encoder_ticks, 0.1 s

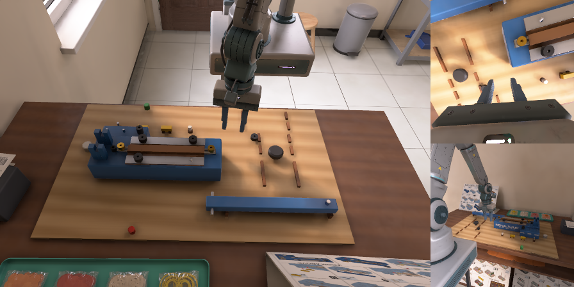R joints -6 25 -17 129 19 21 -16, 465 -63 96, 12 -2 -99, -18 -98 0, 36. Torso joints 530. Base. Camera 978 -125 646, -63 2 -77, 0 100 3
1977,2334,1852,3511,2268,2292,1863,36,530,0,0,2048

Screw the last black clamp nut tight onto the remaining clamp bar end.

2083,2325,1981,3534,2235,2259,1637,36,530,0,0,2048
